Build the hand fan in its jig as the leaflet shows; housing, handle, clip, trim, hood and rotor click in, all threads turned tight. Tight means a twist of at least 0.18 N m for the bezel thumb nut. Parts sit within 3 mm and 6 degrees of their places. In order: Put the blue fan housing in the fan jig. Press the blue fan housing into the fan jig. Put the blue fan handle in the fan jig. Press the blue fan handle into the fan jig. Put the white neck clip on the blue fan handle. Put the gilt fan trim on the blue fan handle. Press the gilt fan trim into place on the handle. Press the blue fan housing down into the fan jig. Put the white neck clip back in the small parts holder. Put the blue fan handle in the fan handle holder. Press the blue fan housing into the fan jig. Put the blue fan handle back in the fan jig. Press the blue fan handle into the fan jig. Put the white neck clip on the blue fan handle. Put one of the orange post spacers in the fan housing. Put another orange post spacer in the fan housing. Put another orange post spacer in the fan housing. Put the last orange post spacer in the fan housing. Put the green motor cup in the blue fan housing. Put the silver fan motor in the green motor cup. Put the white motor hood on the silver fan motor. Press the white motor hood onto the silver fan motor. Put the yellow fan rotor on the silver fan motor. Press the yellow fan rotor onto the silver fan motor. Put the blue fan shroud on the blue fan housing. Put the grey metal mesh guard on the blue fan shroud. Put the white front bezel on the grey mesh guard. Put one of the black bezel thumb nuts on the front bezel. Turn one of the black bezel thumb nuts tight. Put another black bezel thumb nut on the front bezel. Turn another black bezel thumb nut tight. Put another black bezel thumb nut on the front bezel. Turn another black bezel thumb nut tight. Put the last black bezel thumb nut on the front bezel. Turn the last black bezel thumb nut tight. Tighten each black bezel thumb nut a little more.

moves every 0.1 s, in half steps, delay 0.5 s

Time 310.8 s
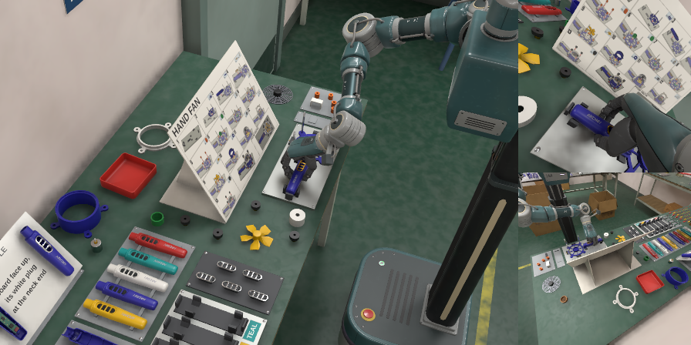C546 R542796535500600500407500537025t516526624i524565625m507566625r490543556l478542551e586729604

Rt500493500i500508500m500507500r500498504l500499503
Rt499495500i500507500
Rm499505500r500498507l501498506
hold
Ri499500500r500499504l500500503
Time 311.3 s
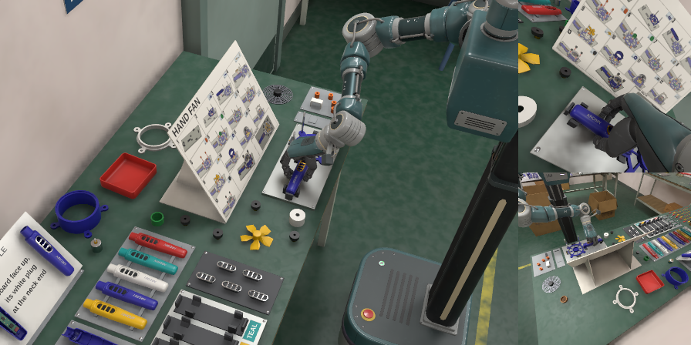C546 R542796535500600500407500537030t516523624i524568626m507568626r490543556l478542551e586729604

Rr500500502l500500502
R501490498r500500502l500500502
R501470498r500500502
R501460498
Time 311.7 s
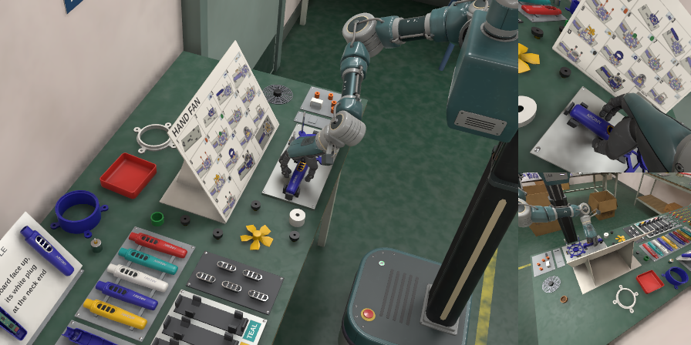C546 R542796535500600500407500537042t515518624i524575626m507575626r490541560l478540554e586729604

R502466496
R501480498
R501490498
hold
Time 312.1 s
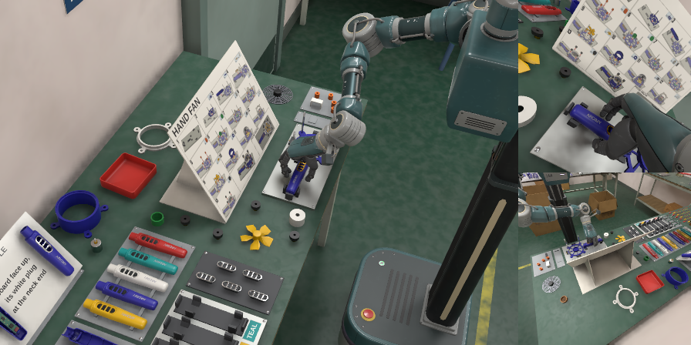C546 R542796535500600500407500537043t515518624i523575626m506575626r490540565l479539558e586729604

hold
hold
Rt500506500i500494500m500494500
Rt500512500i500488500m500488500
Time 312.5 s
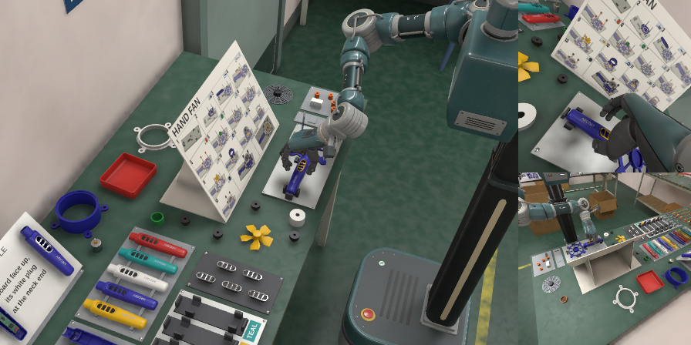C546 R542789535500600500407500537043t515518624i523575626m506575626r490540566l479539559e585726605

Rt500512500i500487500m500487500
Rt500510500i500494500m500494500
Rt500504500i500495500m500495500
Rt500503500
Rt500507498i500494499m500494498r500500499
